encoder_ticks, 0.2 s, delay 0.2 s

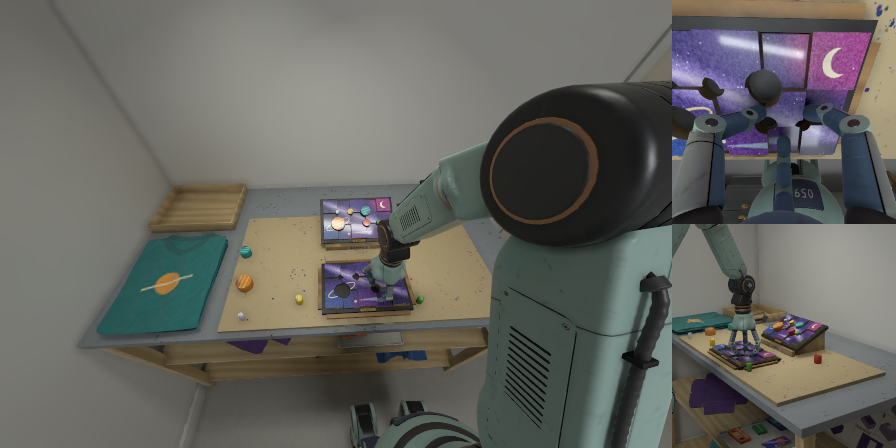R joints -7 19 126 -5 27 131, 368 45 48, 1 -2 -100, -49 -87 1, 45, tips 0 -31 146, 27 17 147, -24 13 145. Torso joints 270. Base. Camera 52 205 678, 68 -4 -74, -6 -100 0
1965,2265,3479,1996,2351,3536,45,0,-31,146,27,17,147,-24,13,145,270,0,0,2048

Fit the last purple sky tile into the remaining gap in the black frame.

1965,2268,3480,1995,2348,3537,30,0,-29,146,25,13,146,-24,14,146,270,0,0,2048
